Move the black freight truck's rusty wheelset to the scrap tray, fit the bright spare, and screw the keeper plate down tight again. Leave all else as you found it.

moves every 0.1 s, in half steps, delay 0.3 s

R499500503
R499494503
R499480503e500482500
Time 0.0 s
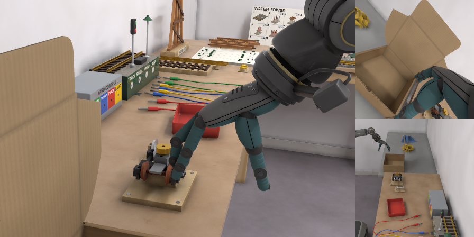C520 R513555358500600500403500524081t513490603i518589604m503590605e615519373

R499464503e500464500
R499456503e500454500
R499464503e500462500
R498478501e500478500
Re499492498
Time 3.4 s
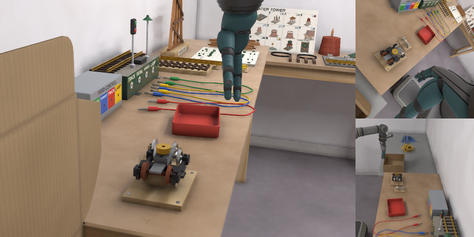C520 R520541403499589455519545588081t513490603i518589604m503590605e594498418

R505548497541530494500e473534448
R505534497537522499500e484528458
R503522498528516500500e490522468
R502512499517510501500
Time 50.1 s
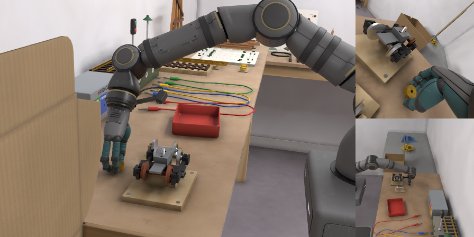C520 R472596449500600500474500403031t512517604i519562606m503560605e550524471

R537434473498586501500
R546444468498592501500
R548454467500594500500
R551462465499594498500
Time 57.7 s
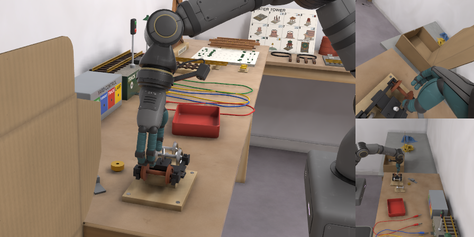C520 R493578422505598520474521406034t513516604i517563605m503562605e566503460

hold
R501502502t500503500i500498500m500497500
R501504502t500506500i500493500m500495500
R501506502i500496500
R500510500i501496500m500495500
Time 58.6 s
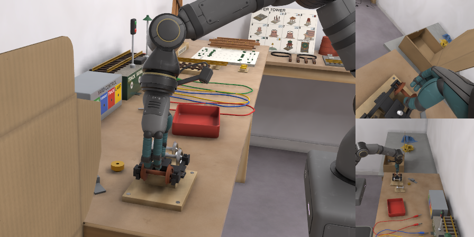C520 R494580422505598520476521405024t513521604i517558605m503557605e566503460

R500520500t500501500i500499500m500499500
R500518500t501509498i500494499m500497499
R500514500t502518493i500488496m500494498
R499510503t499498501i500501501m500501501
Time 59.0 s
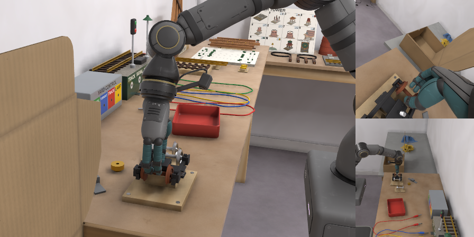C520 R494583422505598520475521405019t513523604i518556605m503554605e565504460

Rt499493502m500503501
Rt499489503i500507502
Rt499494501
Rt500498500i500501500
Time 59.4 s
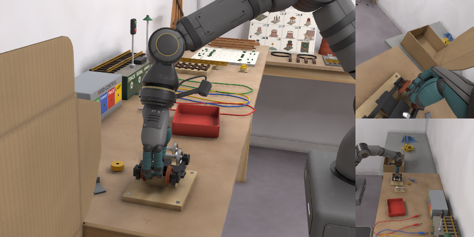C520 R494585422505598520475521405003t514533602i518547603m503550604e564504461

hold
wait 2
Rt500504500i500495500m500495500
hold
Ri500494500m500495500
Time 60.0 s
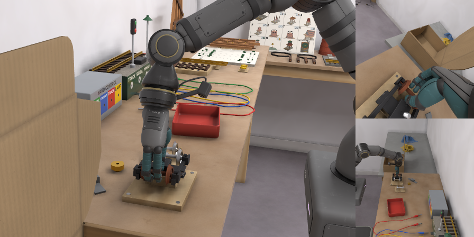C520 R494586422505598520476521405017t513525604i518554605m503554605e564505461

R501498502500498500500t500504500i500494500m500495500
Ri500494500m500495500
Rt500503500m500495500
Rt500502499i499496498m500499499
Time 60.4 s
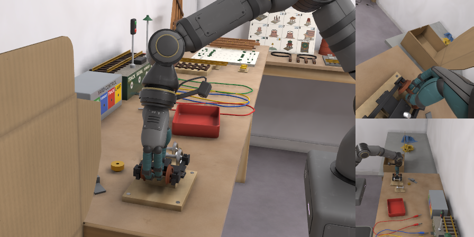C520 R494586422505598520476521405008t513529604i518549606m503549605e564505461

Rt501506498i499494497m500498498
Rt501511496i499492496m500496497
R499498503
R499490503i499491497
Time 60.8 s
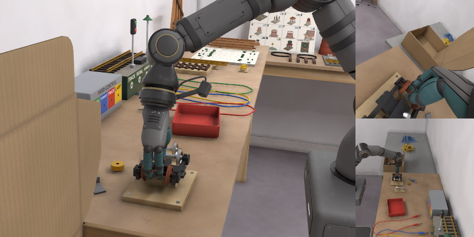C520 R494586422505598521476521405005t513530604i518547606m503547606e564505461

R499480503
R501464502
R500450504
R506446522498498501500
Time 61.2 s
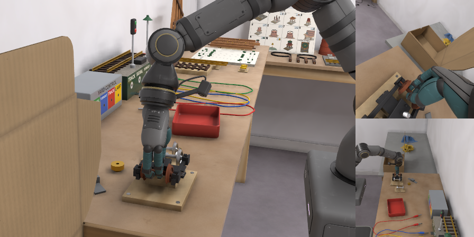C520 R494585422505598521476521405003t513531604i517547606m503547605e564505461

R511450545
R518460580496500500500
R525470607494500501500
R530482627493500500500
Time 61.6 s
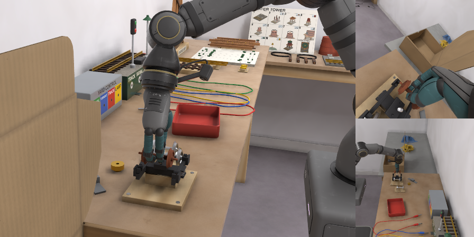C520 R494578423505598520477521405003t513531604i517546606m503547605e567502460

R531490633491500501500
R532498635491500501500
R532500635492502502500
R532504635492500502500
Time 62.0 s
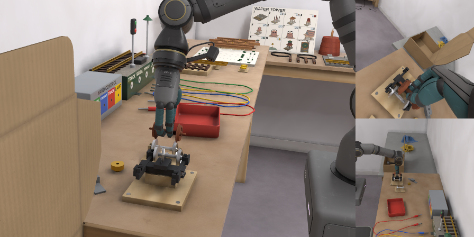C520 R499572442504599517477517404003t513531604i517546606m503547605e574499464

R532506635491500501500
R531508633491500501500
R532510635491500501500
R531512633492500502500
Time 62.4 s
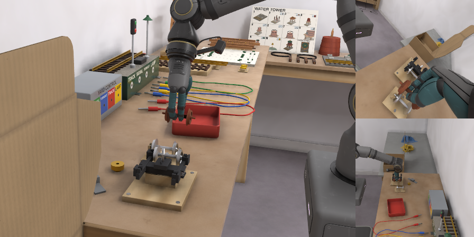C520 R505573465502599511476511404003t513531604i517546606m503547605e579499470

R531516633492500502500
R531518633494502501500
R530520631494502501500
R529524622494500501500
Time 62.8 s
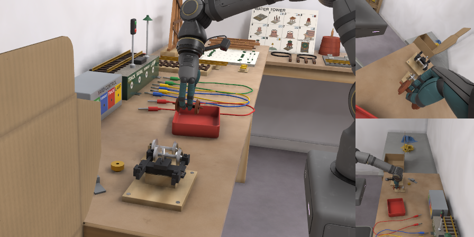C520 R509574485501600506476506403003t513531604i517546606m503547605e581503479

R525526607496500500500t500511496
R519526577
R511522549
R507514524500500500500
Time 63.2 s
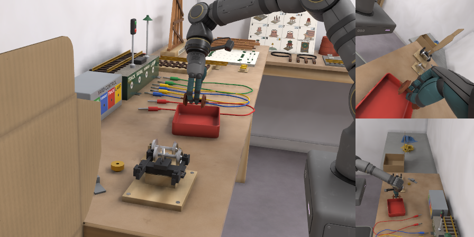C520 R515578508500600501476501403003t513531604i517546606m503547605e580512490

hold
hold
hold
hold
